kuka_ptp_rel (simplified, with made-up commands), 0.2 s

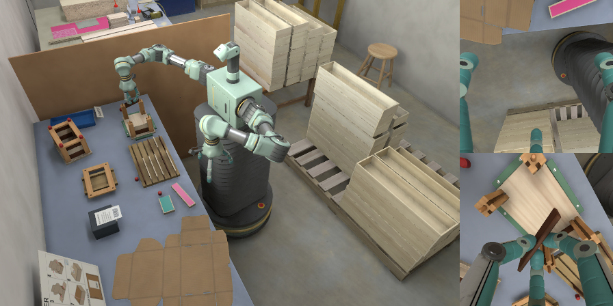R joints 101 74 -89 98 -129 125 61, 433 -471 191, 0 1 -100, -18 98 1, 11, tips 0 -9 148, 13 9 147, -14 9 147. L joints 128 65 -99 111 -117 137 -79, 382 353 320, 0 0 -100, 24 -97 0, 142, tips 0 82 147, 71 -41 147, -71 -41 147. Torso joints 308. Base. Camera 911 1228 1444, -40 -57 -72, -82 58 0

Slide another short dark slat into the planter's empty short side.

R: PTP_REL {A1 0.82, A2 2.28, A3 -0.31, A4 -4.19, A5 -2.32, A6 1.96, A7 0.38}
R: GRIP(0.0)
R: SET_thumb({thumb_x 0.0, thumb_y 0.0, thumb_z -1.0})
R: SET_index({index_x 0.1, index_y -3.2, index_z -1.0})
R: SET_middle({middle_x 0.9, middle_y -2.0, middle_z 0.2})
